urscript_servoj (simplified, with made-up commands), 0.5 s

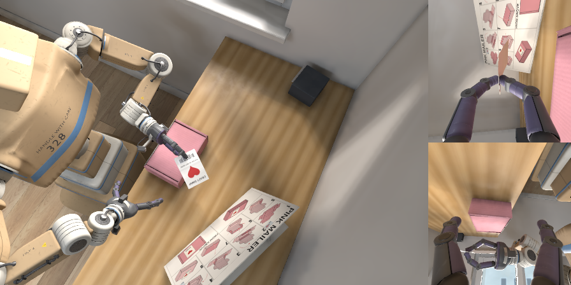R joints 113 42 -99 104 -52 29 -12, 416 -114 129, 2 62 -79, -100 3 0, 126, tips 0 -79 144, 0 78 145. L joints 65 19 -97 119 72 -61 15, 518 45 174, 94 -34 -5, -4 3 -100, 0, tips 0 6 145, 0 -7 146. Torso joints 417. Base. Camera 718 -228 1152, -12 34 -93, 94 34 1
right: servoj([1.9716, 0.7253, -1.7241, 1.8162, -0.9094, 0.5006, -0.2084])
right: rq_move(0)
right: set_thumb([0.000, -0.079, 0.144])
right: set_index([0.000, 0.078, 0.145])
left: servoj([1.1363, 0.3400, -1.6850, 2.0837, 1.2607, -1.0664, 0.2536])
left: rq_move(255)
left: set_thumb([0.000, 0.006, 0.145])
left: set_index([0.000, -0.007, 0.146])
set_torso([0.417])
set_base([0.000, 0.000, 0.0000])

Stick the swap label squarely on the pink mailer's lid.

right: servoj([1.9699, 0.7225, -1.7260, 1.8089, -0.9089, 0.5033, -0.2120])
right: set_thumb([0.000, -0.078, 0.144])
right: set_index([0.000, 0.079, 0.145])
left: servoj([1.1370, 0.3413, -1.6841, 2.0791, 1.2512, -1.0669, 0.2647])
left: set_thumb([0.000, 0.000, 0.142])
left: set_index([0.000, 0.001, 0.142])
set_base([-0.041, -0.113, 0.2734])
